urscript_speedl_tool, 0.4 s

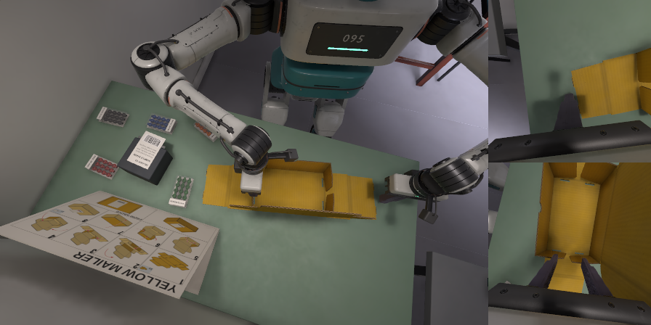R 29 671 181, 6 100 -2, -10 -1 -99, 59. L 442 733 143, 0 100 0, -98 0 17, 0. Base. Camera 1501, 0 94 34, 100 0 0

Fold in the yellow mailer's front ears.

speedl(in_tool([-0.009, -0.007, 0.046, 0.04, -0.02, -0.04]), a=5) # right
rq_move(111) # right
speedl(in_tool([-0.008, 0.012, 0.039, 0.00, 0.00, -0.04]), a=5) # left
rq_move(254) # left
set_base([0.000, 0.000, 0.000])
